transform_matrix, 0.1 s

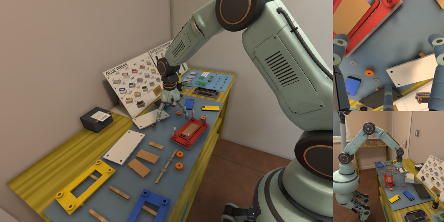R 479 -167 96, 0 0 -100, 99 17 0, 142, tips 0 -82 146, 71 41 146, -71 41 146. Base. Camera 160 396 575, 43 -70 -58, -87 -49 -5
matrix: -0.171 0.985 -0.005 0.479 0.985 0.171 0.000 -0.167 0.001 -0.005 -1.000 0.096; gripper: 0.142; thumb: 0.000 -0.082 0.146; index: 0.071 0.041 0.146; middle: -0.071 0.041 0.146
base: 0.000 0.000 0.000

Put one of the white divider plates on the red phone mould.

matrix: -0.372 0.928 0.008 0.530 0.928 0.372 0.000 -0.167 -0.003 0.007 -1.000 0.097; thumb: 0.000 -0.084 0.146; index: 0.072 0.041 0.146
